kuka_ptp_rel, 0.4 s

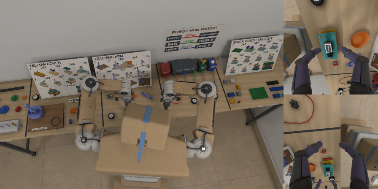R joints 105 13 -112 103 -69 9 -5, 362 -139 125, 0 -1 -100, -100 -7 0, 45, tips 0 -31 146, 0 31 146. L joints 100 11 -112 100 -66 6 4, 358 112 100, -2 -4 -100, 100 8 -2, 53, tips 0 35 146, 0 -35 146. Torso joints 526. Base. Camera -168 -1 1437, 42 2 -91, 6 -100 1

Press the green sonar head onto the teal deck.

R: PTP_REL {A1 -0.11, A2 0.00, A3 -0.07, A4 -0.03, A5 0.07, A6 -0.11, A7 -0.03}
R: GRIP(45.1)
L: PTP_REL {A1 5.17, A2 7.08, A3 -11.32, A4 -4.59, A5 6.96, A6 4.69, A7 -49.04}
L: GRIP(56.5)
SET_torso({t1 0.8})
